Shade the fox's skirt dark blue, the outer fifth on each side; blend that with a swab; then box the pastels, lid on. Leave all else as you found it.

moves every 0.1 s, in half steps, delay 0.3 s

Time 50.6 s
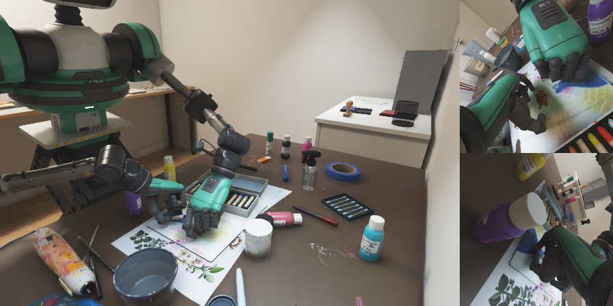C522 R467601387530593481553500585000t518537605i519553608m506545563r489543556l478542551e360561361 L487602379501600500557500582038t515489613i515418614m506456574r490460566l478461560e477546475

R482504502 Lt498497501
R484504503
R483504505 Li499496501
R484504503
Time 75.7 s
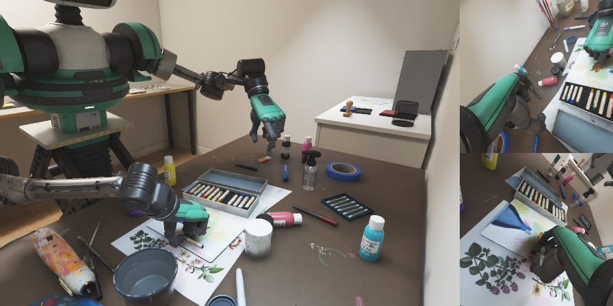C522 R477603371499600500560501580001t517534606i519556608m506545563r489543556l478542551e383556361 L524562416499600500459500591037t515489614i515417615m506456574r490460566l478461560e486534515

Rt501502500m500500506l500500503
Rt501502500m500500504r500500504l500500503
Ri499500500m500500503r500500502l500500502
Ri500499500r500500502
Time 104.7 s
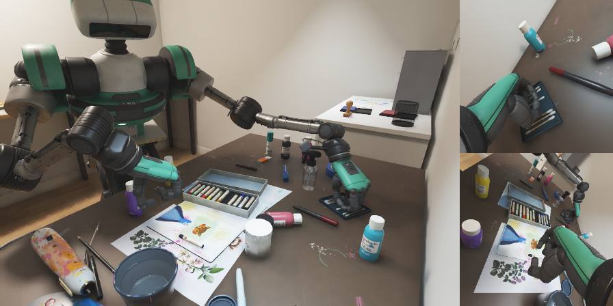C522 R465580372500600500578499563010t518529606i517565607m506543574r490541566l478539560e379564386 L580604401500600500465500594000t517460606i519448608m506456567r490459560l478459554e517555486

L500476500499500502500
L500476500t502493496i502507496m500499499r500499499
L499480502
L499486502t502492495i501507495m500499498l500500499
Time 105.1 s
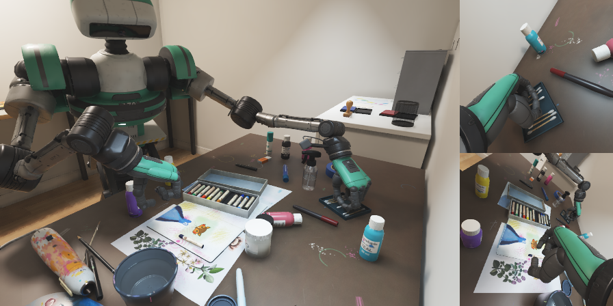C522 R465580372500600500578499563010t518529606i517565607m506543574r490541566l478539560e379564386 L580601401500600500465500594000t517460606i519448608m506456567r490459560l478459554e518554486

Lt501493496i499505496m500500499
hold
hold
Rt499496500i499504500 L500488500t502492496i499507496
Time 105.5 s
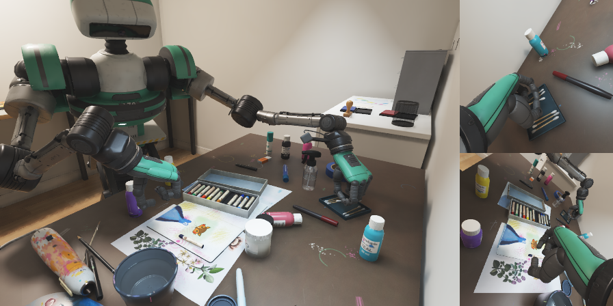C522 R465580372500600500578499563010t518529606i517565607m506543574r490541566l478539560e379564386 L580598401500600500465500594000t518460606i522449608m506455566r490458559l478459553e518553487

Rt499490500i499509500 L500476500
Rt498485504i498514503 L498458499t502491495i500508495r499500499
Rt498486507i498514507 L493444502500502500500
R500500500 L479440505500506500500t503490494i502509494m500500499r500499498l500499499
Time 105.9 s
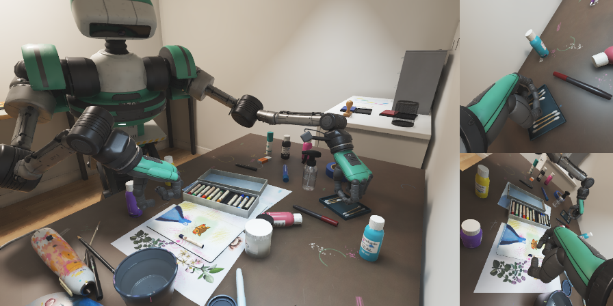C522 R465580372500600500578499563013t517527606i517567607m506543574r490541566l478539560e379564386 L580596401500600500465500594000t517460606i521449608m506456565r490458559l478459553e518553487

R504502501t499496503 L461446507500508500500
R514504503500498500500t499498501 L434462510500514500500t503489493i502510493m500499498l500499498
R524508505500496500500 L414476513500518500500
R538516508500492500500t500500501 L399490514500522500500
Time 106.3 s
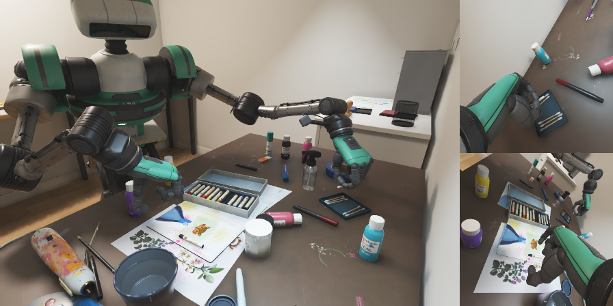C522 R465580372500600500578499563036t515512613i515583614m506543574r490541566l478539560e379564386 L577585401500600500467500595000t517460607i519448608m507456565r490457557l478459552e520551489

R548520507500492500500t501500500 L394494514499524502500
R555522508498492499500 L391498513501524503500
R558524511498490499500e546476502 L391500513502524501500
R558524511498490499500e545468500 L389502512501526496500
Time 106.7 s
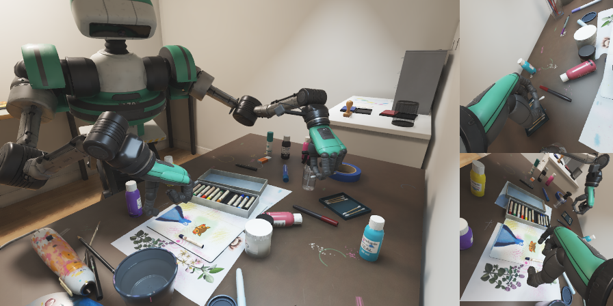C522 R471583373500600501575499566038t515511614i515583614m506543574r490541566l478539560e383563386 L558580404501600499481501598000t518460606i520448608m507455563r490457557l478458551e520556499

R557522508500490500500 L389504512500526494500
R554524509500490500500 L390508510499526491500
R552524509499492497500 L391510506497528490500
R542524507499494497500 L389512506498528489500
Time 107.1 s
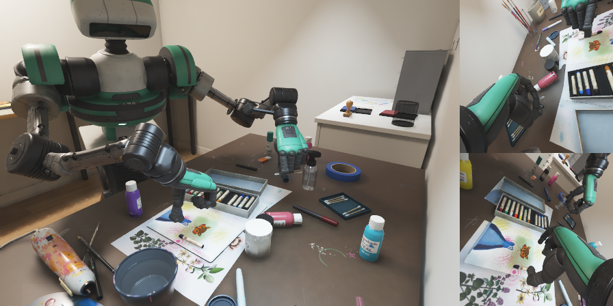C522 R483588375499600500570500571037t516511613i515583614m506543574r490541566l478539560e394558387 L535580407503600500499500600000t518460606i520448608m507455563r490457557l478458551e518559507

R530524505498494499500 L389512506498528489500
R516526504 L392512505499528487500
R508524501 L397512500499526487500
R503524499 L410516490496524488500
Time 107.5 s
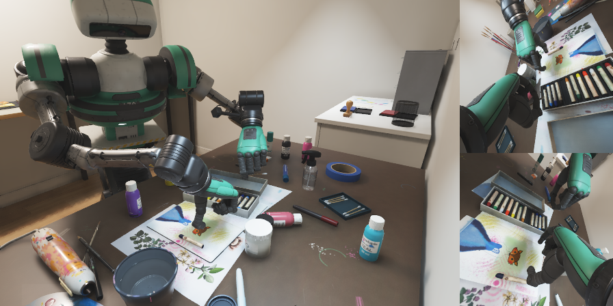C522 R494594377500600500566500575037t516511613i515583614m506543574r490541566l478539560e405552391 L512582408512599496519501598000t518460606i520448608m507455563r490457557l478458551e516562512

R500520500 L422520480495522490500
R500514500 L435522467495520490500
R500508500 L445524458495518490500
L451526454495518490500
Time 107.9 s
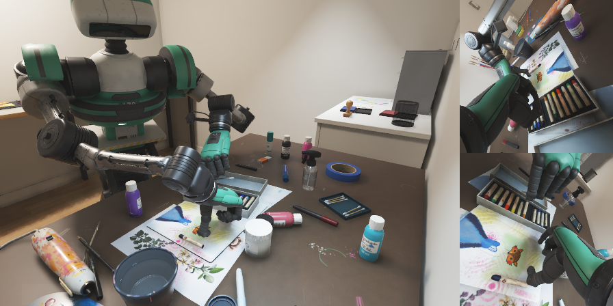C522 R495599377500600500565500576037t516511613i515583614m506543574r490541566l478539560e409551393 L491586407520598491537501593000t518460606i520448608m507455563r490457557l478458551e513566510

L453526455493516491500
L455526455493516491500
L457524456495514492500
L461522460496510494500
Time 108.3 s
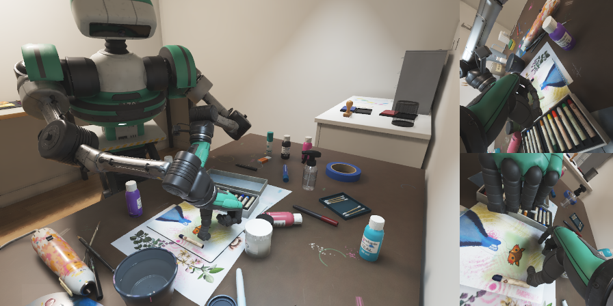C522 R495600377500600500565500576037t516511613i515583614m506543574r490541566l478539560e409552393 L480591398526595485550500587000t518460606i520448608m507455563r490457557l478458551e509571501

L466520464497506497500
L475516469
L481510476498502499500
L488506485
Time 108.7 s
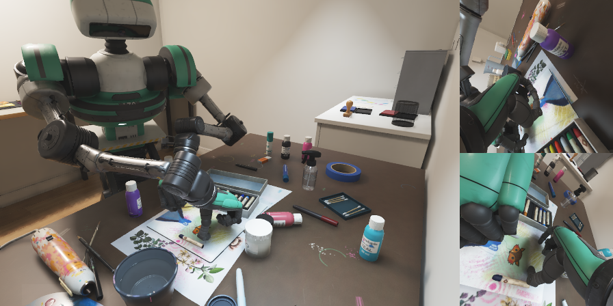C522 R495600377500600500565500576037t516511613i515583614m506543574r490541566l478539560e409552393 L471596389530593479557500582000t518460606i520448608m507455563r490457557l478458551e504574492

L493504491
hold
hold
hold
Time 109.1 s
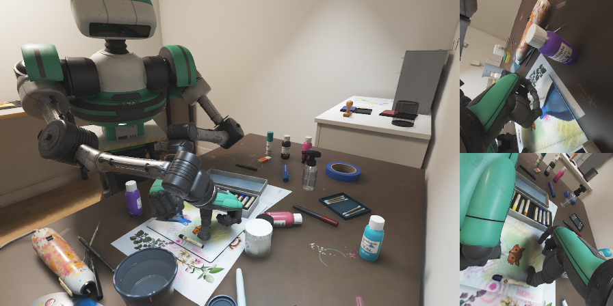C522 R495600377500600500565500576037t516511613i515583614m506543574r490541566l478539560e409552393 L467599384530593478558500581000t518460606i520448608m507455563r490457557l478458551e501575488

R500502500
R500508500
R499512502
R499514502
R498516499
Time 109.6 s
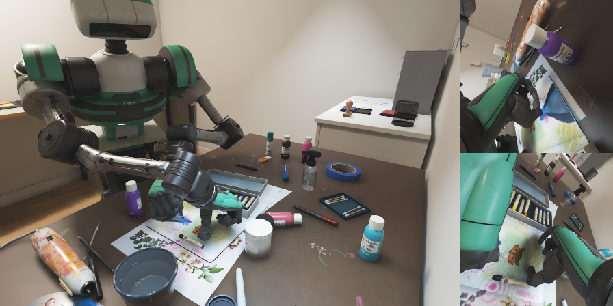C522 R495601377500600500565500576037t516511613i515583614m506543574r490541566l478539560e409552393 L467599384530593478558500581000t518460606i520448608m507455563r490457557l478458551e501575487

hold
Rt499500501
hold
hold
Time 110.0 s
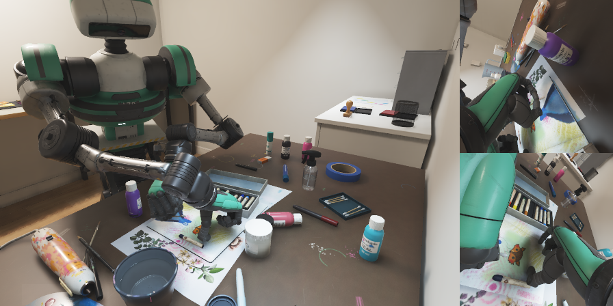C522 R495601377501600499565500576038t515511613i515583614m506543574r490541566l478539560e409551394 L467599384530593478558500581000t518460606i520448608m507455563r490457557l478458551e501575487

R497514501502500501500
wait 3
L501494498
L501490498
Rt500500502 L501496498
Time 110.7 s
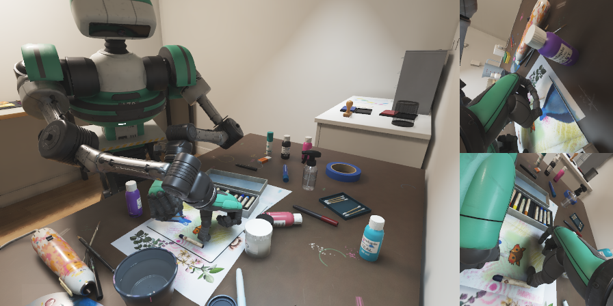C522 R495601377501600499565500576038t515511613i515583614m506543574r490541566l478539560e409552394 L467599384530593478558500581000t518460606i520448608m507455563r490457557l478458551e501575487

Ri501500501 L501506498
L501512498
Ri501500501 L501512498
Rt499501501 L501508498
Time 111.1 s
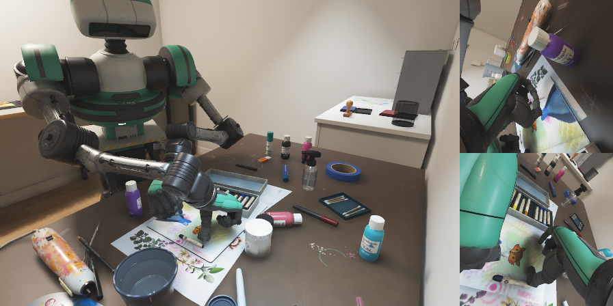C522 R495601377500600499565500576038t515510613i515583614m506543574r490541566l478539560e409552394 L467598384530593478558500581000t518460606i520448608m507455563r490457557l478458551e501575487

R498516499i500500501
hold
R498514499
hold
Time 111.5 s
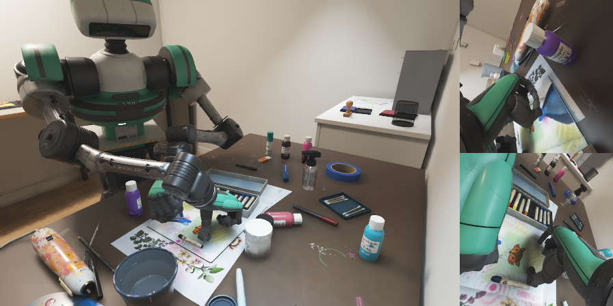C522 R495601377500600499565500576038t515510613i515583614m506543574r490541566l478539560e409552394 L467600384530593478558500581000t518460606i520448608m507455563r490457557l478458551e500575487

L501504498
L501506498
Rt500502501 L502508501
Ri500501500 L502510501
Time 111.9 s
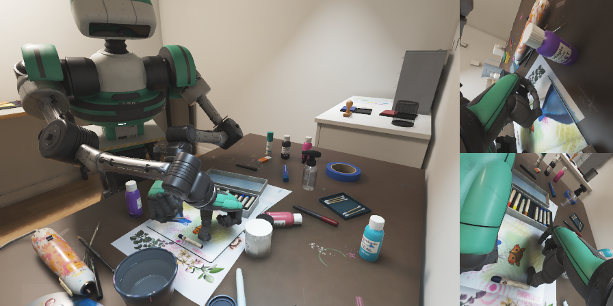C522 R495601377501600499565500576038t515510613i515582615m506543574r490541566l478539560e409552394 L467600384530593478558500581000t518460606i520448608m507455563r490457557l478458551e500575487

L501510498
L501500498
hold
hold
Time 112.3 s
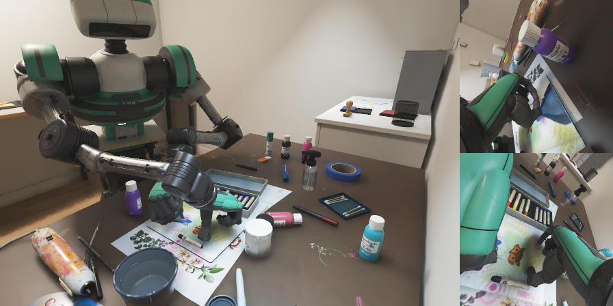C522 R495601377501600499565500576037t515510613i515583615m506543574r490541566l478539560e409552394 L467601384530593478558501581000t518460606i520448608m507455563r490457557l478458551e500576488

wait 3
Ri499500500
L503502499
L504502501
L499502502
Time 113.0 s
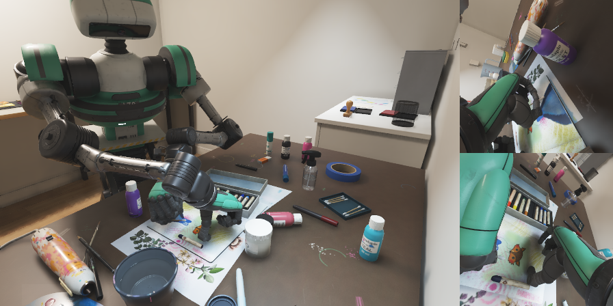C522 R495601377500600499565500576037t515511613i515583614m506543574r490541566l478539560e409552394 L467601384530593478558500581000t518460606i520448608m507455563r490457557l478458551e500576488

L489502500
L483502500502500501500
L482502502
L483502505
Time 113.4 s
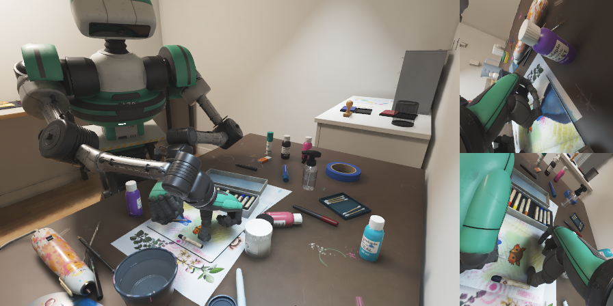C522 R495601377500600499565500576037t515511613i515583614m506543574r490541566l478539560e409552394 L467601384530593478558501581000t518460606i520448608m507455563r490457557l478458551e500576488

L483502505
L483502505
Ri501500500 L485502505
L487502501
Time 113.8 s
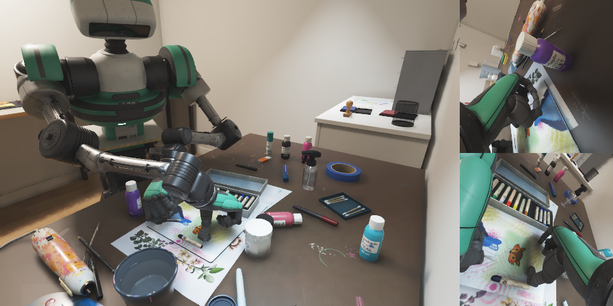C522 R495601377500600499565500576037t515511613i515583614m506543574r490541566l478539560e409552394 L463601385530593478558500581000t518460606i520448608m507455563r490457557l478458551e499576487

L489502494
Ri500500501 L499502491
L511500493
L519500494
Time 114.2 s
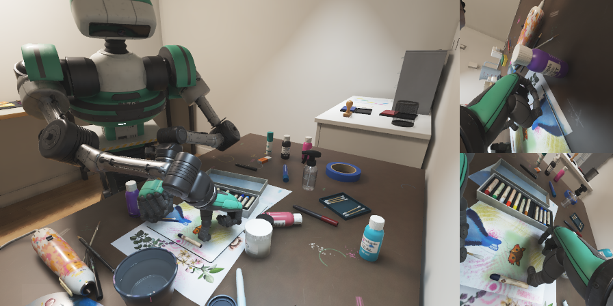C522 R495601377500600499565501576037t515511613i515583614m506543574r490541566l478539560e409552394 L459601386530593478558500581000t518460606i520448608m507455563r490457557l478458551e497577487

L522502493
L521502495
L522502498
L522502498
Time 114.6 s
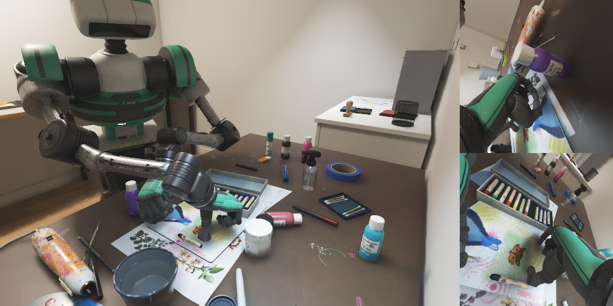C522 R495601377500600499565500576037t515511613i515583614m506543574r490541566l478539560e409552394 L461601385530593479558500581000t518460606i520448608m507455563r490457557l478458551e498577486

L522502498
L524502498
L524502498
L522502498
